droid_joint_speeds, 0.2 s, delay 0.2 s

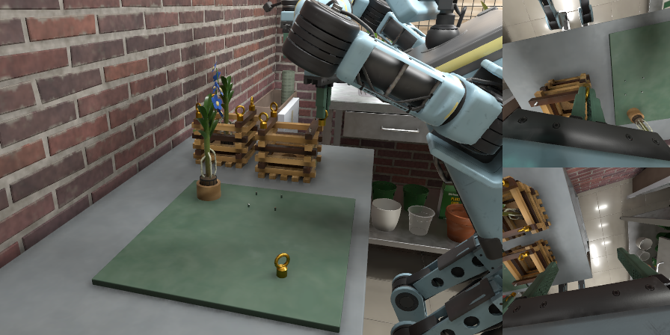R joints 158 41 -104 80 -64 106 -141, 534 -284 287, 0 0 -100, 0 -100 0, 110. L joints 147 26 -90 116 -63 91 67, 378 65 185, 0 1 -100, 39 92 1, 5. Torso joints 357. Base. Camera 253 1066 433, 27 -89 -36, -96 -29 0

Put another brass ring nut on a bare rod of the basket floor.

[0.01, 0.00, 0.00, 0.01, 0.00, 0.00, 0.01, 0.00, -0.08, -0.11, -0.06, -0.22, -0.11, 0.00, -0.12, 1.00, 0.000, 0.000, 0.000, 0.00]
